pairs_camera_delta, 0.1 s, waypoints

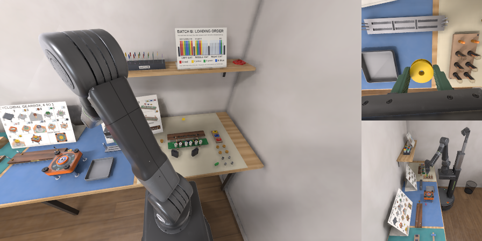R -334 127 698, 0 75 66, 98 -13 15, 44. Base. Head -9 41. Camera 723, 0 -75 -66

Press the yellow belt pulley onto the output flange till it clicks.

position x=-29 y=+4 z=-5 rotation rx=+0.0 ry=-2.6 rz=-2.4 grip=-10 | base forward=+0 left=+0 turn_left=+0.0 | head pan=+0.2 tilt=+0.0
